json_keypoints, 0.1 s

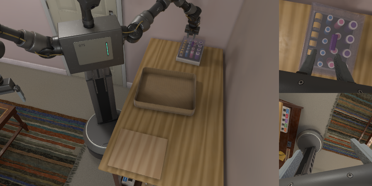R 431 -428 471, 0 0 -100, 0 -100 0, 110. L -149 826 214, -27 21 -94, 60 80 0, 40. Base. Camera 1152 -30 1194, -63 19 -75, 29 96 1
{"right": {"points": [430.5, -427.6, 591.2, 430.4, -362.9, 471.0, 430.7, -492.9, 471.3]}, "left": {"points": [-115.9, 800.8, 326.4, -130.5, 849.8, 213.7, -166.9, 801.8, 213.6]}, "base": [0.0, 0.0, 0.000]}

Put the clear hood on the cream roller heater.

{"done": true}
